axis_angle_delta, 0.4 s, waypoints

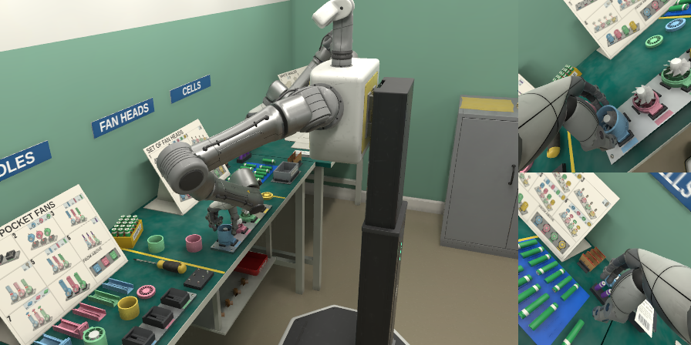R 573 -498 169, 1 0 -100, 96 26 1, 56, tips 13 15 134, 25 87 136, 7 87 136, -11 43 71. L 393 206 65, -2 -2 -100, -99 15 1, 58, tips 13 -14 134, 26 -88 135, 7 -88 135, -11 -44 71. Base. Camera -269 1404 863, 37 -84 -40, -92 -39 -4

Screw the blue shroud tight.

right position: 0.1 -0.1 -0.1; rotation: 0.63 0.76 0.16 0.1; gripper: 5.6; thumb: 0.0 0.0 0.0; index: 0.0 0.0 0.0; middle: 0.0 -0.1 0.0; ring: 0.0 0.0 -0.1
left position: -0.1 -0.1 0.0; rotation: 0.04 -0.01 1.00 31.8; gripper: 5.9; thumb: 0.0 0.0 0.0; index: 0.0 0.0 0.0; middle: 0.0 0.0 0.0; ring: 0.0 0.0 0.0
base: 0.0 0.0 0.0
